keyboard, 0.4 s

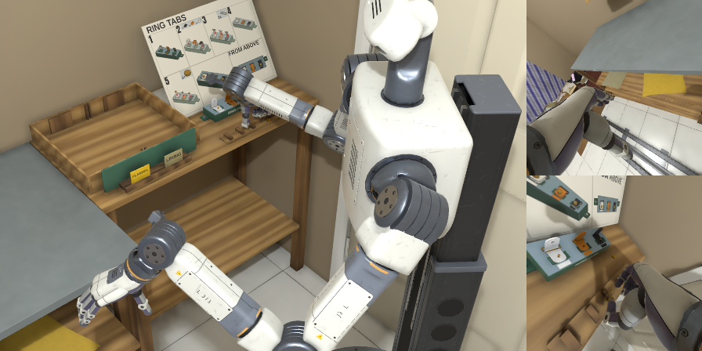R -14 1175 1737, 0 100 0, 49 0 87, 17, tips 17 25 106, 17 69 108, 6 43 74, -10 40 65, -21 39 59. L -273 1067 904, 0 100 0, 100 0 5, 96, tips 15 12 123, 21 -106 124, 4 -106 125, -13 -107 122, -28 -104 102. Camera 1978, 1 62 78, 100 -2 0

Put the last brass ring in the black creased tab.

R> r5 w1 q35
